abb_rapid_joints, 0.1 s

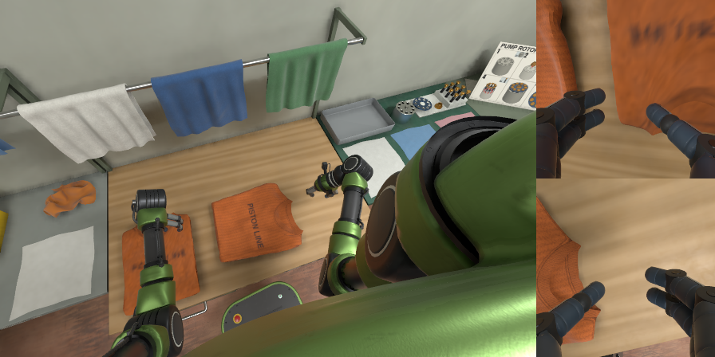R joints 43 -5 97 41 -102 68, 392 -402 946, 14 -3 -99, -31 -95 -1, 40, tips 0 -29 146, 12 27 147, -12 28 147. L joints -8 7 86 -27 -88 -100, 508 178 942, -7 -20 -98, 30 93 -21, 40, tips 0 29 145, 12 -28 147, -12 -28 146. Torso joints 824. Base. Head -25 60. Camera 94 -33 1813, 45 -21 -87, -42 -91 0
T_ROB_R: MoveAbsJ [42.8,-4.6,97.3,40.7,-101.9,68.0], vmax, fine, tool0;
T_ROB_R: g_MoveTo 40.1;
T_ROB_R: Set_thumb [0.0,-29.4,145.8];
T_ROB_R: Set_index [11.5,27.5,146.7];
T_ROB_R: Set_middle [-11.5,28.1,146.6];
T_ROB_L: MoveAbsJ [-8.3,6.5,85.9,-27.4,-87.6,-99.8], vmax, fine, tool0;
T_ROB_L: g_MoveTo 40.2;
T_ROB_L: Set_thumb [0.0,29.2,145.3];
T_ROB_L: Set_index [11.5,-28.1,146.7];
T_ROB_L: Set_middle [-11.5,-28.1,146.4];
Set_torso [824.4];
Set_base [0.0,0.0,0.0];
Set_head [-25.0,60.0];

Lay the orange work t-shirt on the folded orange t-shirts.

T_ROB_R: MoveAbsJ [42.7,-4.4,96.9,40.7,-101.8,68.0], vmax, fine, tool0;
T_ROB_R: g_MoveTo 39.8;
T_ROB_R: Set_thumb [0.0,-29.7,145.7];
T_ROB_R: Set_index [11.5,27.4,146.8];
T_ROB_R: Set_middle [-11.5,27.8,146.5];
T_ROB_L: MoveAbsJ [-8.4,6.8,85.5,-27.4,-87.6,-99.7], vmax, fine, tool0;
T_ROB_L: g_MoveTo 40.1;
T_ROB_L: Set_thumb [0.0,28.9,145.3];
T_ROB_L: Set_index [11.5,-28.2,146.6];
T_ROB_L: Set_middle [-11.5,-28.7,146.9];
Set_base [-4.2,35.2,-6.0];
Set_head [-24.9,60.0];
